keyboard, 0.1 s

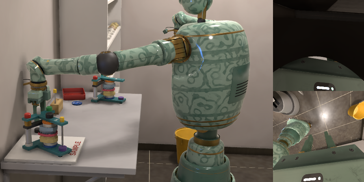R 259 445 2355, 0 100 -2, 16 2 99, 40. L -382 573 1571, 1 100 1, 21 -1 98, 47. Base. Camera 1486, 1 28 96, 100 -3 0

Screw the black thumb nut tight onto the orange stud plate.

L> a2 f1 s6 q1
